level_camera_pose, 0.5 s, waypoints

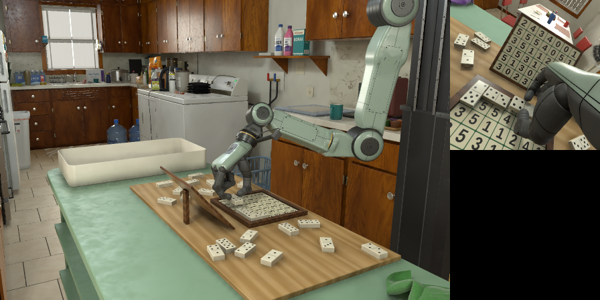R 25 396 1115, 9 99 -13, -87 1 -49, 10, tips 22 35 129, 24 75 131, 8 53 76, -14 51 68. Camera 446, 0 22 98, 100 0 0
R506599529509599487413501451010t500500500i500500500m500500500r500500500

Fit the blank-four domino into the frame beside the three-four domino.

R506600528510598484413501451000t500505498i501495498r500500501
